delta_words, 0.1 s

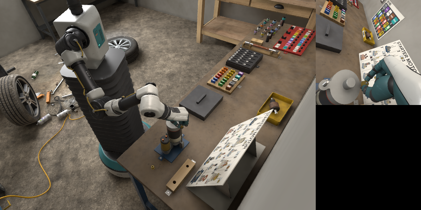R 33 767 579, 14 99 -4, 93 -12 34, 1, tips 15 35 124, 16 58 125, 7 44 66, -10 41 58, -21 40 54. Base. Camera 970, -7 73 68, 100 10 0

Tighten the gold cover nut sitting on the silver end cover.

R right 0 tipaway 3 cw 26 close 1t502513496i502489496m500500498r500501499l500501499 B500500500
